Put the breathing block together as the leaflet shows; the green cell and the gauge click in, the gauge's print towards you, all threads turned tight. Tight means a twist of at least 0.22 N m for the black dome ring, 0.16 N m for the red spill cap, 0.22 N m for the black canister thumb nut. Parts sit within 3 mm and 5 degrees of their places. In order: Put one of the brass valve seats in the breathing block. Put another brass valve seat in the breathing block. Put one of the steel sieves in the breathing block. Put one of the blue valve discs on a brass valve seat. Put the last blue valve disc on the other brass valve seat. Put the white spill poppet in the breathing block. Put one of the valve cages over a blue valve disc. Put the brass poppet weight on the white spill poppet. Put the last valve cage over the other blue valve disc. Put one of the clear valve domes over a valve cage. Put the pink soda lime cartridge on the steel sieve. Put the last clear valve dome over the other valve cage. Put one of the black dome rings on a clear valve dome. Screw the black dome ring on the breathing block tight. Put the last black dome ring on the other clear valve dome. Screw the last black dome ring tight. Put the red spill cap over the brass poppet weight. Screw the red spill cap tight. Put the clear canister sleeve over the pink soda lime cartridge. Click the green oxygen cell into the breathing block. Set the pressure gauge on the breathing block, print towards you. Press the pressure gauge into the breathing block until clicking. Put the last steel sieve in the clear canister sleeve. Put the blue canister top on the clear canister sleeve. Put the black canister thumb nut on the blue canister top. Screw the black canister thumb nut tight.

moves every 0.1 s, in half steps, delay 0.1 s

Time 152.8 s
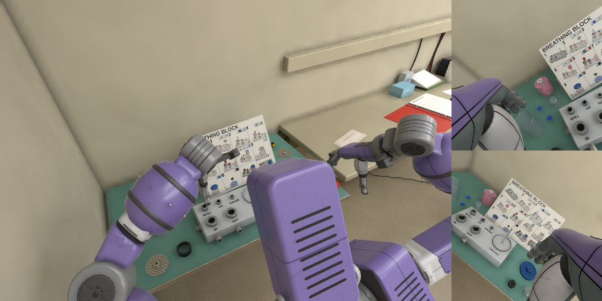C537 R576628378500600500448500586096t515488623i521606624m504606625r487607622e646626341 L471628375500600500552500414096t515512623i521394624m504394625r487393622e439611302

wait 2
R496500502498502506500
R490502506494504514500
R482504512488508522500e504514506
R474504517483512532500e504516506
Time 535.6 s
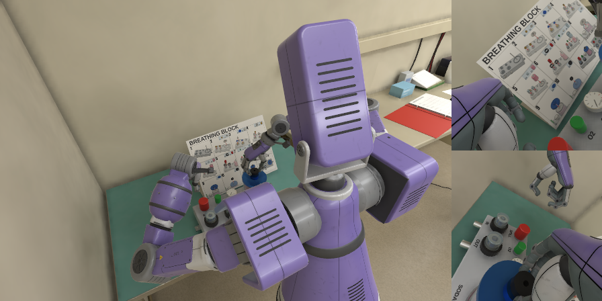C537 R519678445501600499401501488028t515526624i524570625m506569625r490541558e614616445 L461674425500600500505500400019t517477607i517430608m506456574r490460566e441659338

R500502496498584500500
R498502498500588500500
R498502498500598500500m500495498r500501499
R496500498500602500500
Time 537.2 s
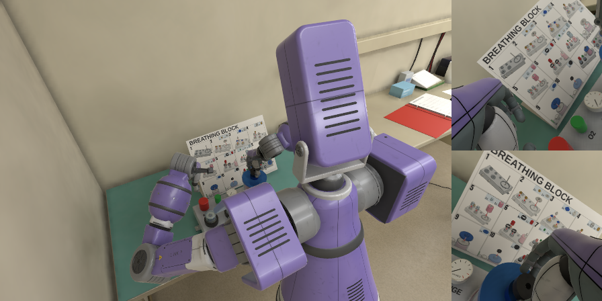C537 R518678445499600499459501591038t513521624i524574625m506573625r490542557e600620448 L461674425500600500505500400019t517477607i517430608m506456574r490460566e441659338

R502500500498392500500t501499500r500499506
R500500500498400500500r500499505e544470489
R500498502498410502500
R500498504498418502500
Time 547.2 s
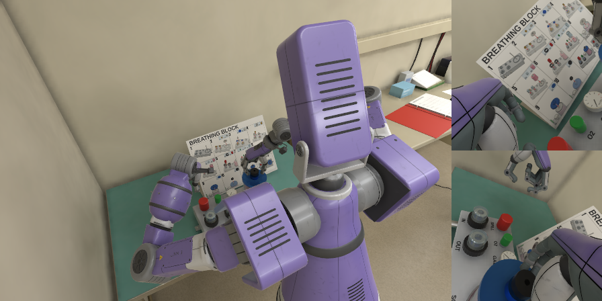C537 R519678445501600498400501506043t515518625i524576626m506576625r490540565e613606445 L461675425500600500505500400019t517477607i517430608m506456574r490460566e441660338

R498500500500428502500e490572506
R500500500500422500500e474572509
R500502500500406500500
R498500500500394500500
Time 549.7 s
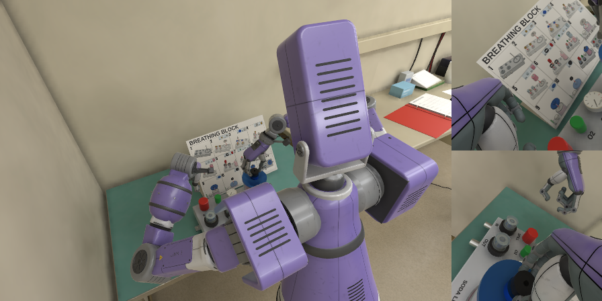C537 R519678446502600499403501476028t516526624i524570626m506569625r490541558e612613446 L461675425500600500505500400019t517477607i517430608m506456574r490460566e441660338

R502500498500570500500
R502500498500570500500
R502500498500574500500t501512497r500501499
R500500498500582500500
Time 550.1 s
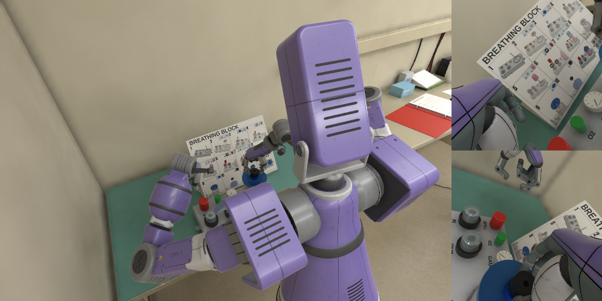C537 R519678445501600498404501527028t516526624i524569626m506569625r490542557e614607445 L461674425500600500505500400019t517477607i517430608m506456574r490460566e441660338

R500500498500594500500e452516513
R500500498500604500500
R498500500500606500500e410510514
R498500500500608500500
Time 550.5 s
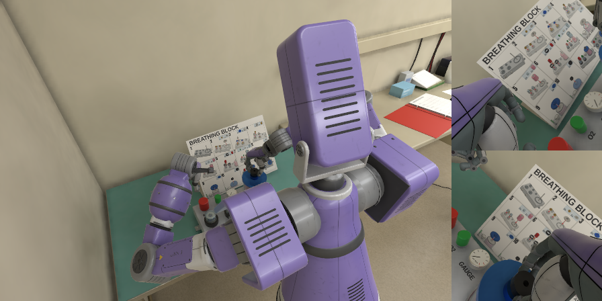C537 R519678445499600498438501578028t516526624i524569626m506569625r490543556e606610447 L461674425500600500505500400019t517477607i517430608m506456574r490460566e441659338

R498500500502604500500e396512504
R498500498502586498500t501507499i499497499m500498499
R498500500500548498500t500501500i500501500m500501500
Rt501500500i500501500m500501500
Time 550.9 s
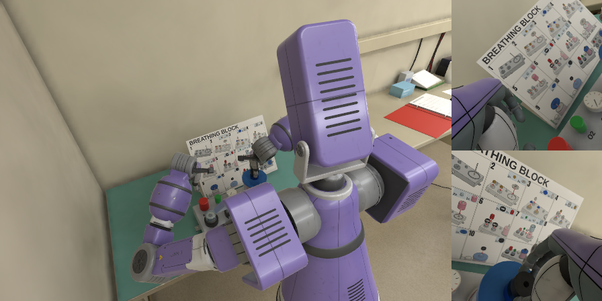C537 R519678445498600500503500600029t515525624i524569625m506568625r490543556e587613448 L461674425500600500505500400019t517477607i517430608m506456574r490460566e441659338

R500500502500500500500t501499500i500502500m500502500
R500500502500472500500t501499500i500503500m500502500
R500502502498430500500t501498500i500503500m500503500e566484501
R502502500498398500500t501495500i500505500m500504500r500499504
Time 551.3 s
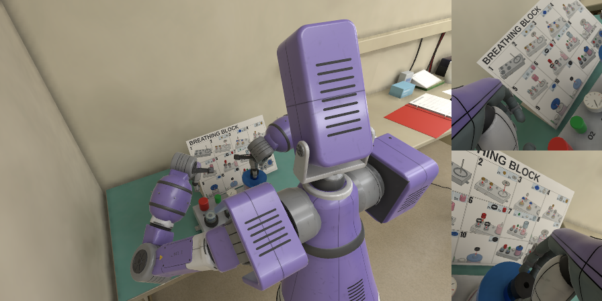C537 R518678445498600500504500600034t514522624i524571625m506571625r490543556e586613448 L461674425500600500505500400019t517477607i517430608m506456574r490460566e441659338

R504500500500386500500i500503500r500498506
R502500500500386500500t500497500m500502500r500497507e602486486
R500498500500386500500m500501500r500499505
R500498500498396502500r500500504e554468485
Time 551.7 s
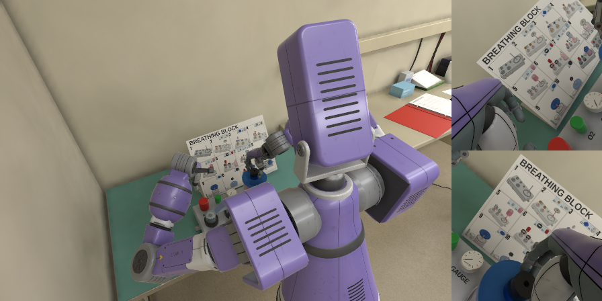C537 R519679445500600499435501576042t515518624i524575625m506575625r490540562e606611447 L461674425500600500505500400019t517477607i517430608m506456574r490460566e441659338

R500500500498412502500
R500498502498428502500
R500496504498434502500
R498498504500434502500e500514502
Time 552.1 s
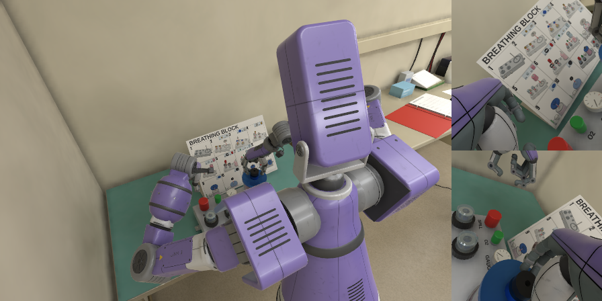C537 R519679445501600498403501522042t515518624i524575625m506575625r490540565e613605445 L461674425500600500505500400019t517477607i517430608m506456574r490460566e441660338

R498500502500434502500e498550506
R500502500500432500500e494574508
R500500500500422500500e478578508
R500500500500404500500
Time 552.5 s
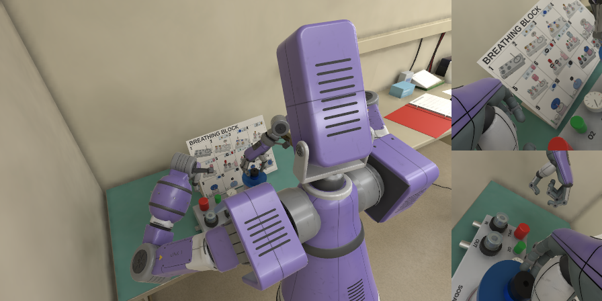C537 R519678445501600499403501476042t515518624i524575625m506575625r490540566e612613445 L461674425500600500505500400019t517477607i517430608m506456574r490460566e441659338

R498500500500390502500
R496502500500384500500
R498500500500386500500e392508506
R498500500500386500500
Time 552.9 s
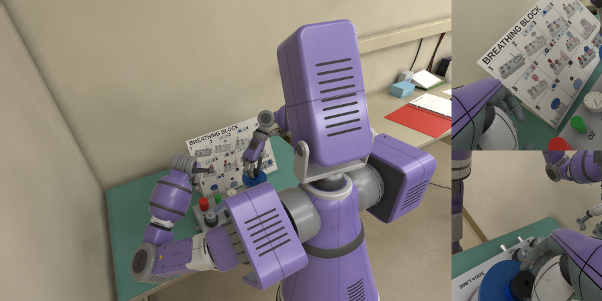C537 R519678446501600499443500418042t515518624i524575625m506575625r490540566e599623448 L461674425500600500505500400019t517477607i517430608m506456574r490460566e441659338

R498500500502406500500t500505500i500495500m500495500e406484496
R498502500502438498500
R500498502502468498500t500505500i500495500m500495500
R502500502502488498500t500504500i500494500m500495500
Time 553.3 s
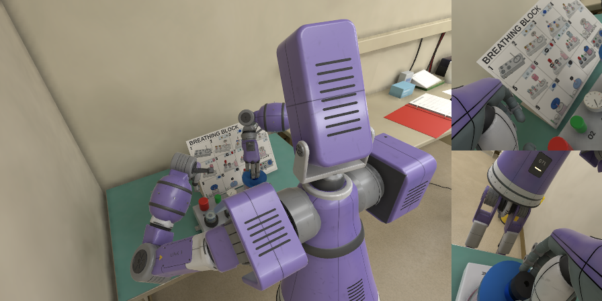C537 R518678445501600499504499400035t515521624i524572625m506571625r490540566e581621447 L461674425500600500505500400019t517477607i517430608m506456574r490460566e441659338

Rt500504500i499499500m500495500
Rt500504500m500501500
Rt500502499i499496499m500499499
R502502502500524500500t500506499i500493499m500496499r500500499
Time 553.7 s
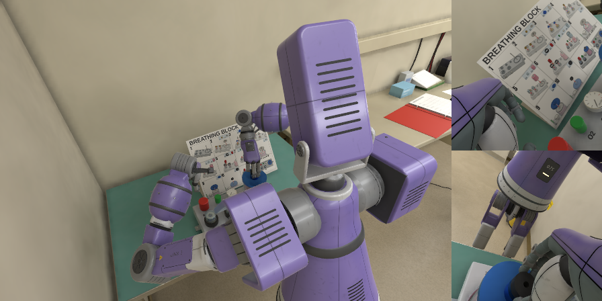C537 R518678445502600500510500400031t515524625i524571626m506569626r490540566e579621447 L461674425500600500505500400019t517477607i517430608m506456574r490460566e441659338

R502502502500562500500t501510497i500490498m500492498r500500497
R502502502502592500500t502512497i499491498e586498508
R502502502502604500500r500500497
R502500502500606500500r500500497e602486496
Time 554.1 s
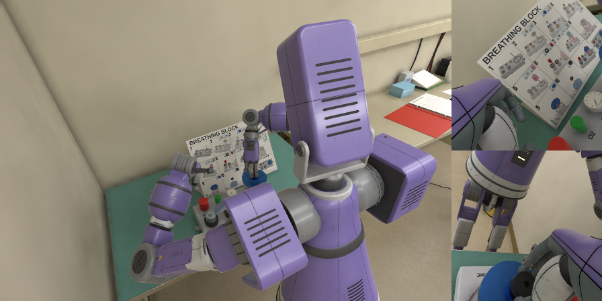C537 R518678445502600500474501403028t514526624i525569626m507569625r490540563e588621448 L461674425500600500505500400019t517477607i517430608m506456574r490460566e441659338

R502500504500606502500
R502500504500606502500r500500497
R502500502500604502500e570464487
R502500502500598502500r500501497e550444487
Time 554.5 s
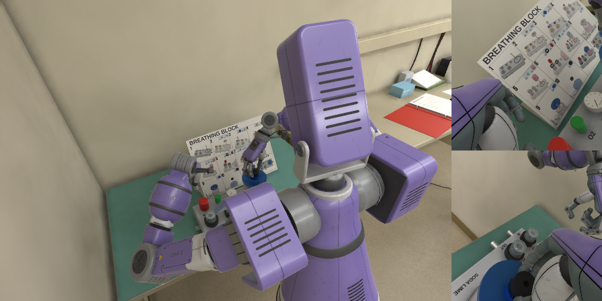C537 R518678445502600499416501445028t515526624i524569626m507569625r490540560e607618447 L461674425500600500505500400019t517477607i517430608m506456574r490460566e441659338

R502500502500584502500
R502500502500576500500e510448492
R502502500498574500500r500501499
R502502500500574500500
